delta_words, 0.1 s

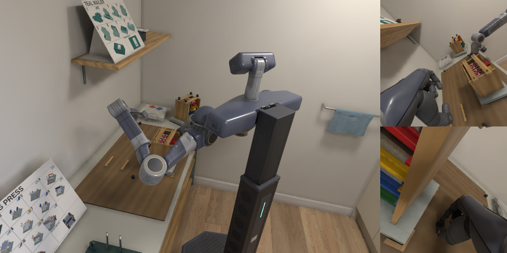R -18 990 1516, 0 100 0, -98 0 21, 4, tips 15 33 124, 16 60 125, 6 44 69, -10 40 60, -21 40 55. L -215 668 1170, 3 97 26, -10 26 -96, 19, tips 16 -23 107, 17 -71 107, 6 -43 74, -10 -40 66, -21 -39 60. Base. Camera 1024, 5 48 88, 100 -9 0

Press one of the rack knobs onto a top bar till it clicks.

R up 14 tipaway 0 close 4t502519493i503483494m500500498r500500498l500500498 L open 1t500500500i500499501m500500500r500500500l500500500 B500500500
